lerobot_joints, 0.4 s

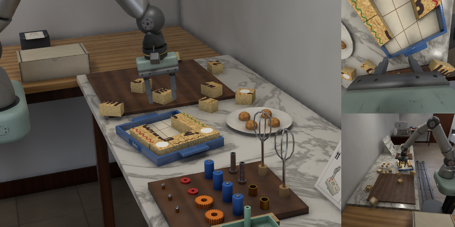R joints 11 29 -9 112 11 35 -107, 506 -152 878, 9 0 -100, -98 19 -9, 56. Torso joints 487. Base. Camera 112 -1575 1441, 26 89 -38, 95 -30 -5
{"j1.pos": 11.2, "j2.pos": 28.6, "j3.pos": -9.3, "j4.pos": 112.3, "j5.pos": 10.6, "j6.pos": 34.9, "j7.pos": -106.6, "grip.pos": 51, "t1.pos": 487.3, "forward.pos": 0.0, "left.pos": 0.0, "turn_left.pos": 0.0}

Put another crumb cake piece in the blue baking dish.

{"j1.pos": -1.5, "j2.pos": 32.3, "j3.pos": -12.6, "j4.pos": 106.4, "j5.pos": 15.3, "j6.pos": 32.8, "j7.pos": -81.4, "grip.pos": 56, "t1.pos": 487.1, "forward.pos": 0.0, "left.pos": -0.1, "turn_left.pos": 0.0}
